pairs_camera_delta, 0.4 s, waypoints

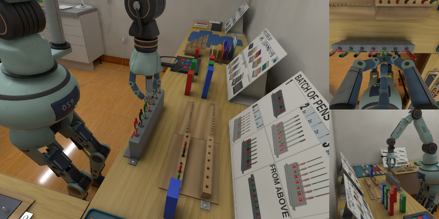R -57 -42 547, -6 78 63, -70 42 -59, 8, tips 0 -11 146, 10 5 146, -12 6 146. Base. Camera 1270, 6 -78 -62

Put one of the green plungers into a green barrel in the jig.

position x=+0 y=+0 z=-1 rotation rx=-0.1 ry=+0.1 rz=+0.3 grip=+9 thumb thumb_x=+0 thumb_y=-6 thumb_z=+0 index index_x=+5 index_y=+3 index_z=+0 middle middle_x=-3 middle_y=+2 middle_z=+0
